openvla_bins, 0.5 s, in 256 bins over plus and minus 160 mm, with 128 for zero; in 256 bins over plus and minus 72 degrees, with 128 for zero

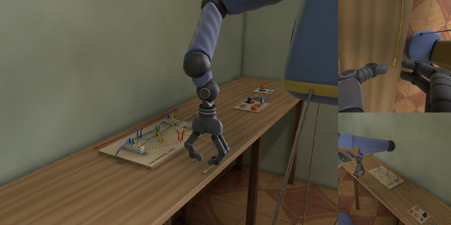R 133 177 1273, 1 95 31, 88 14 -46, 28, tips 0 -26 158, 15 24 160, -15 24 160. Base. Camera 604, 0 -95 -31

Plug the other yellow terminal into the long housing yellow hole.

131 158 141 128 128 128 47 128 128 128 128 128 128 128 128 128 128 128 128
